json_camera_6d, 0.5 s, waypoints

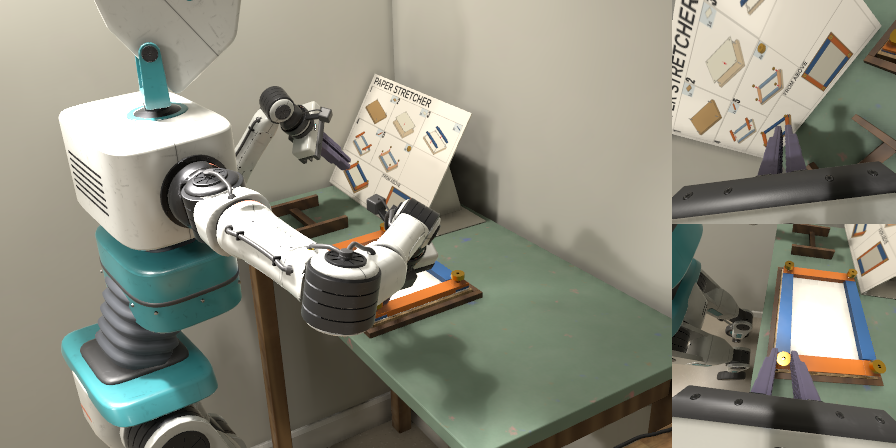R 70 133 1379, -19 52 83, 91 -24 35, 23. L 18 -145 1817, 55 42 72, -9 89 -44, 6. Base. Camera 771, -7 -90 -43
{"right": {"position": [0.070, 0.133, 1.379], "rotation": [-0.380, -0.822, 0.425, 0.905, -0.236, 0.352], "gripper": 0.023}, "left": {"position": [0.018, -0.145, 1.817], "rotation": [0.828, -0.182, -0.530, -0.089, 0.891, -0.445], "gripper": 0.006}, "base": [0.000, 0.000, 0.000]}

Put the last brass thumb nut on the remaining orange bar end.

{"right": {"position": [0.070, 0.133, 1.378], "rotation": [-0.380, -0.822, 0.424, 0.905, -0.236, 0.353], "gripper": 0.038}, "left": {"position": [0.018, -0.145, 1.817], "rotation": [0.828, -0.181, -0.530, -0.089, 0.891, -0.444], "gripper": 0.008}, "base": [-0.001, 0.000, 0.000]}
